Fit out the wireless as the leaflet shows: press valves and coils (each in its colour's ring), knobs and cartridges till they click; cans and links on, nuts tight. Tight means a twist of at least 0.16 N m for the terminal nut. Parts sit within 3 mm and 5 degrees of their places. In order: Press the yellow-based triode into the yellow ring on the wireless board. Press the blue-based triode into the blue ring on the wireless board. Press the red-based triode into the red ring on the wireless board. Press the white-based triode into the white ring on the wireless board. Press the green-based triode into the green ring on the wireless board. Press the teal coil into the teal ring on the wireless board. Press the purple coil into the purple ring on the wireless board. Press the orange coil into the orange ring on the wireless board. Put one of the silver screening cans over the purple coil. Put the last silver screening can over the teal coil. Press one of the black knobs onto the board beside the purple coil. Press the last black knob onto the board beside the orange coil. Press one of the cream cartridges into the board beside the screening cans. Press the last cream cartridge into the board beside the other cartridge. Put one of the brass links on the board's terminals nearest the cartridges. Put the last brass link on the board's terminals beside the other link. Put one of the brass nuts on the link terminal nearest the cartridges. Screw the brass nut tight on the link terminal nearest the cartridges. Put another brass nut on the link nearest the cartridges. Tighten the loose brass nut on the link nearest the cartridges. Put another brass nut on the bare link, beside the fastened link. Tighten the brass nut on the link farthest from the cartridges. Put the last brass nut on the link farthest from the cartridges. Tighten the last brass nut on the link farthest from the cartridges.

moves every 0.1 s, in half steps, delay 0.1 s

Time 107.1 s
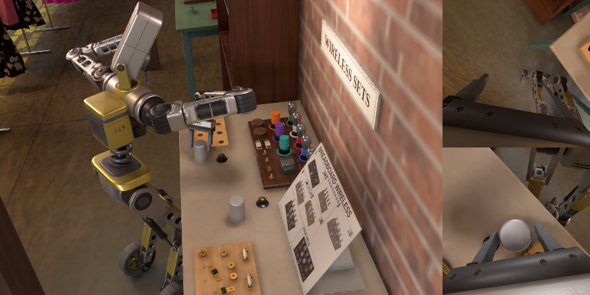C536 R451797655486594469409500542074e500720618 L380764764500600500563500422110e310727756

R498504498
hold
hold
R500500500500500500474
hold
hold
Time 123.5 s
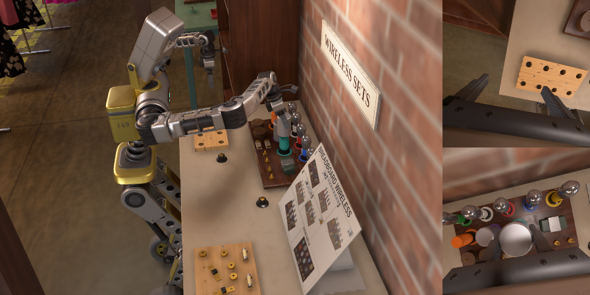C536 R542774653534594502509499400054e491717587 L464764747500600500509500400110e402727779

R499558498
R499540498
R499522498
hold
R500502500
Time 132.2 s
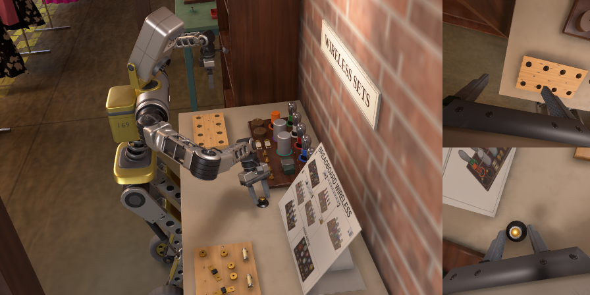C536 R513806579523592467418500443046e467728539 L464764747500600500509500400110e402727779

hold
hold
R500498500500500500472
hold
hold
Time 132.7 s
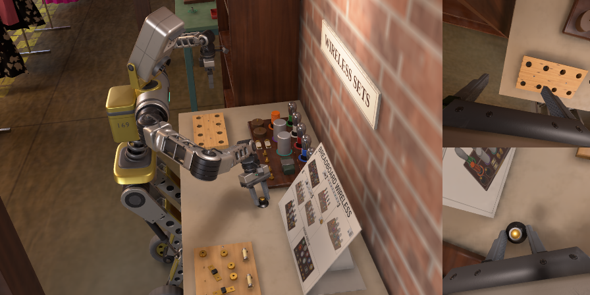C536 R513806579523591467418500443029e467728539 L464764747500600500509500400110e402727779

hold
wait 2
R501484502
R501466506
R502446526500496500500
R501434549500492500500
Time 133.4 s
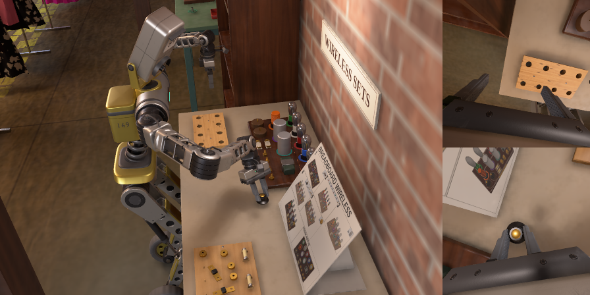C536 R513797583524592468419501441029e467726539 L464764747500600500509500400110e402727779

R503444575500478500500
R507462594498464501500e544478549
R509478602498458501500e548480556
R509486606500458500500e545488560
R507488607502458499500e542492566
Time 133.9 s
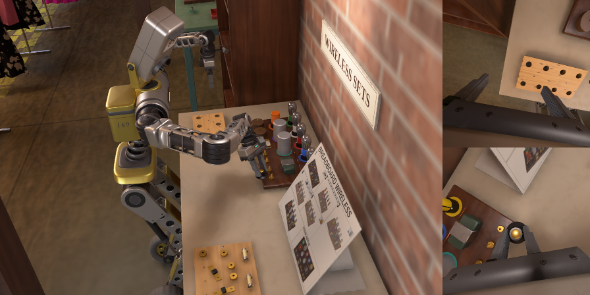C536 R514789607533591476441500419029e479721552 L464764747500600500509500400110e402727779

R507488607502456499500e536490565
R507488607500456500500
R505488608501458502500
R505488608501458502500
R505488608502458499500
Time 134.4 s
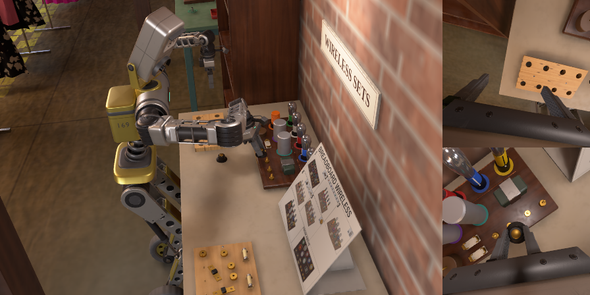C536 R516786637539592491478500402029e488719572 L464764747500600500509500400110e402727779

R505488608502458499500
R505488608500458500500
R505488608500458500500
R502490607502456499500
R502490607502456499500
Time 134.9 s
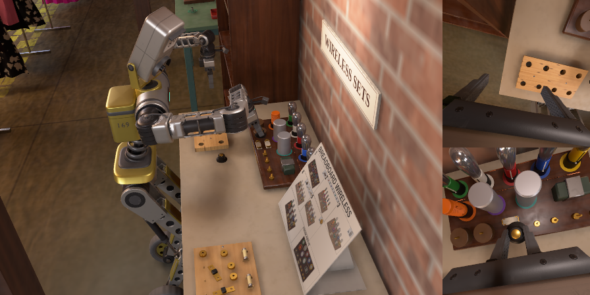C536 R517782670539592509523500403029e491719592 L464764747500600500509500400110e402727779

R503492605502460499500
R502510585500470500500
R500530561500482500500
R502534533502492499500
R503526510
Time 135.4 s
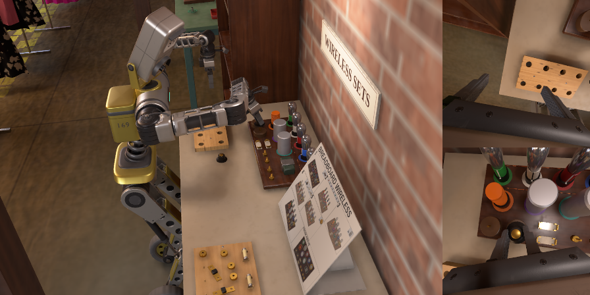C536 R518787687537592517542500409029e490723607 L464764747500600500509500400110e402727779

R501516497
hold
R500500500
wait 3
R500500500
R500504500501500502500
R500508500
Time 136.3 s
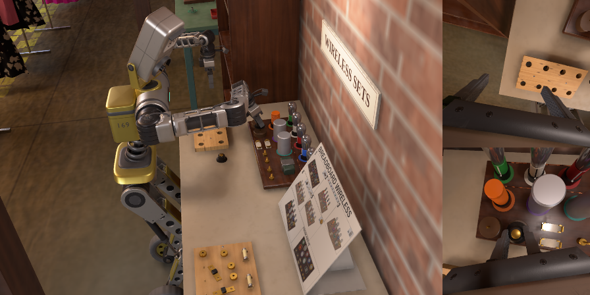C536 R518789687537591517542500409029e491725607 L464764747500600500509500400110e402727779

R502510499
R500510500
R500512500
R500512500
R500512500
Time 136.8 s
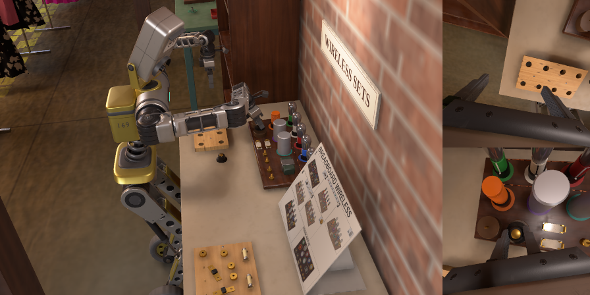C536 R518792687536592517542501409029e491726607 L464764747500600500509500400110e402727779

R500512500
R500510500
R500510500
R498512501
R498516501
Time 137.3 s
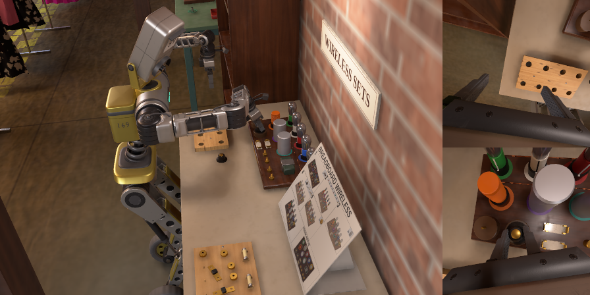C536 R518794687537591518542501409029e490728608 L464764747500600500509500400110e402727779

R498520501
R498526501
R500530500499498503500
R498534501
R503502501500500500500
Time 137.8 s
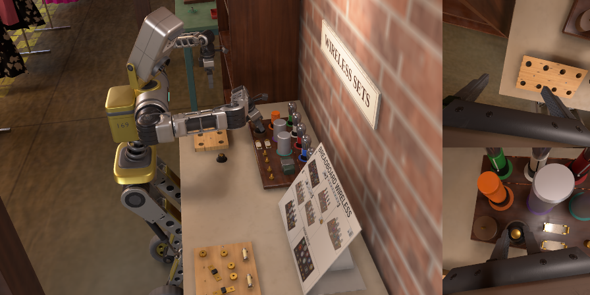C536 R518794687537591518542501409029e490728607 L463764747500600500509500400110e402727779

R500502500499500503500
hold
hold
hold
hold
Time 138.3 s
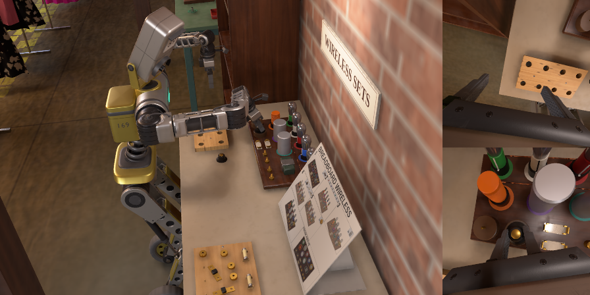C536 R518794687537591518543501409029e491728607 L464764747500600500509500400110e402727779

R498496501499500503500
R498492501
hold
hold
R500498500
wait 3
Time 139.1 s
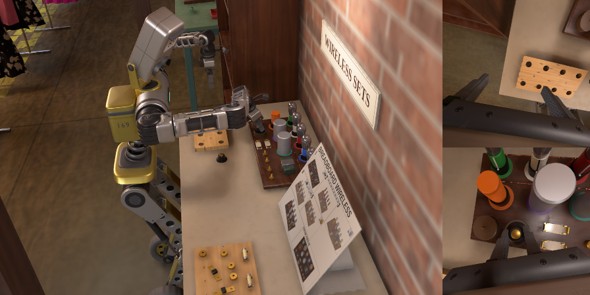C536 R518794687536592517543501410029e490728607 L464764747500600500509500400110e402727779

R500500500
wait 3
R500500500500500500511
hold
hold
R500490500
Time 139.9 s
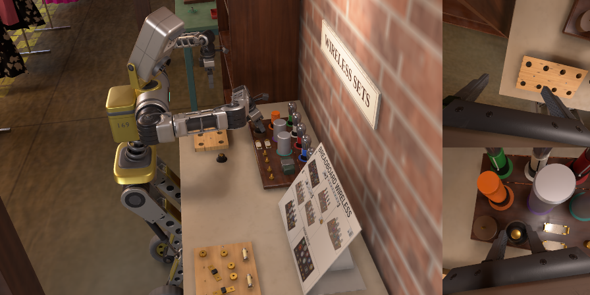C536 R518794687536592517543501410040e490728607 L464764747500600500509500400110e402727779

R498472501500500500506
R488458490500494500500
R471454475500484500500
R453470457500472500500
R437498445500458500500
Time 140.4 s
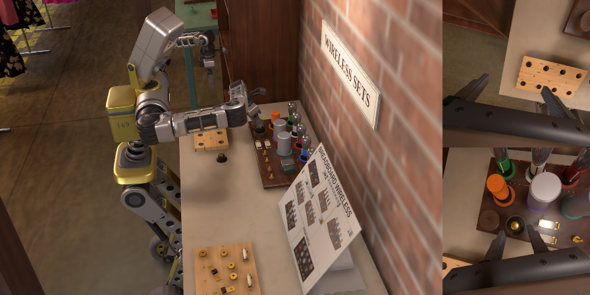C536 R512785682534592522553501415046e491722599 L464764747500600500509500400110e402727779

R430516440500450500500
R426520437500450500500
R424520438498450501500
R424520438498448501500
R423520436500448500500
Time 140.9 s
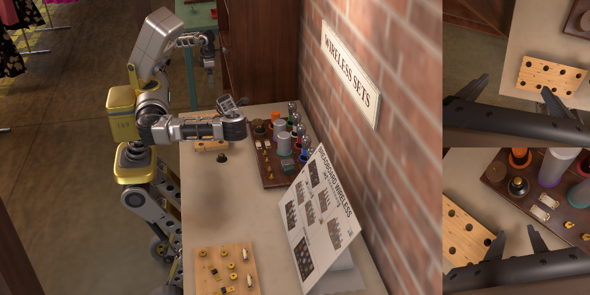C536 R490790663519591536589500454046e489722576 L464764747500600500509500400110e402727779

R425520435501450502500
R431518442499454503500
R440514450498460501500
R455510463500470500500
R472506476500480500500
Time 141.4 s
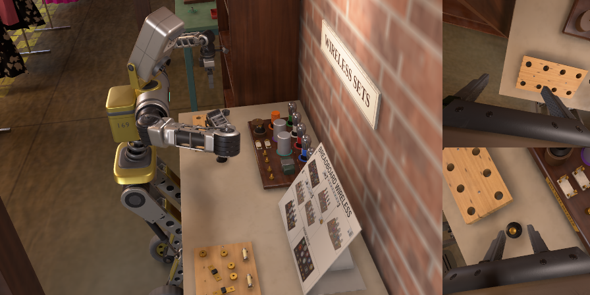C536 R474793650505591541599500487046e483724559 L464764747500600500509500400110e402727779

R486504487
R495502496
hold
hold
hold
R502514504500498500500
